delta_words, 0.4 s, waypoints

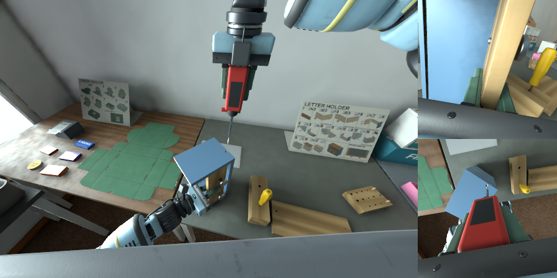R 65 163 327, 0 100 0, 98 0 -18, 42. L 36 517 268, 83 1 56, 56 0 -83, 16. Base. Head -3 45. Camera 1423, 0 70 71, 100 0 0

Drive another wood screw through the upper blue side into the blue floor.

R left 3 down 22 near 3 tipaway 0 close 10 L near 1 tipaway 0 close 16 B500501500
